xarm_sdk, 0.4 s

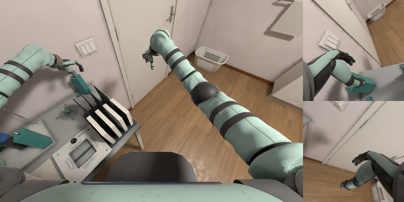R 646 13 224, 0 -1 -100, 92 40 -1, 64, tips 13 1 104, 18 77 106, 4 78 105. L 594 442 194, 0 -1 -100, -98 21 0, 55, tips 13 -5 104, 17 -73 105, 4 -73 105. Base. Head 0 52. Camera 103 2 619, 57 0 -82, 0 -100 0
right.set_servo_cartesian([646.1, 12.7, 223.9, -179.6, 0.4, 113.5])
right.set_gripper_position(674)
right.move_thumb(12.6, 1.0, 104.4)
right.move_index(17.6, 77.3, 105.8)
right.move_middle(3.5, 77.6, 105.3)
left.set_servo_cartesian([594.1, 441.7, 193.6, 179.8, -0.5, -102.0])
left.set_gripper_position(584)
left.move_thumb(12.6, -5.2, 104.4)
left.move_index(17.4, -73.2, 105.2)
left.move_middle(3.8, -73.2, 105.2)
base.move(0.0, 0.0, 0.0)
head.move(0.0, 51.5)

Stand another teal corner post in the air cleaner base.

right.set_servo_cartesian([646.3, 12.5, 223.5, -179.6, 0.3, 113.5])
right.set_gripper_position(676)
right.move_thumb(12.7, 0.6, 104.8)
right.move_index(17.6, 77.5, 105.7)
right.move_middle(3.5, 77.8, 105.5)
left.set_servo_cartesian([611.0, 491.3, 185.1, 179.9, 0.0, -88.2])
left.move_thumb(12.2, -5.1, 104.4)
left.move_index(17.4, -73.4, 105.2)
left.move_middle(3.8, -73.4, 105.2)
head.move(-0.1, 51.4)
